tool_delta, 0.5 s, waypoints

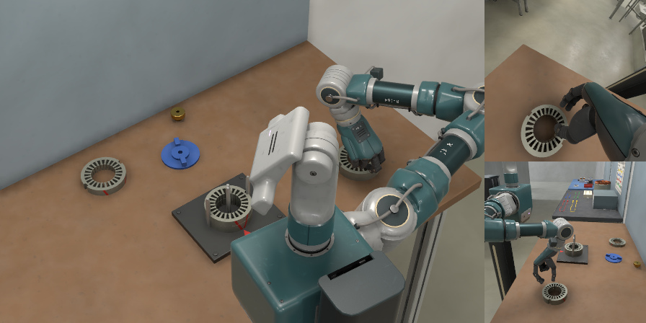R 266 1350 1272, 5 95 32, 57 24 -78, 33, tips 15 22 124, 24 71 125, 7 70 125, -10 40 66, -22 39 60. Base. Camera 1420, -1 73 68, 100 1 0

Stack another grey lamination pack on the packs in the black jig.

R510507515497505515501t500500500i500500500m500500500r500500500l500500500 B500500500
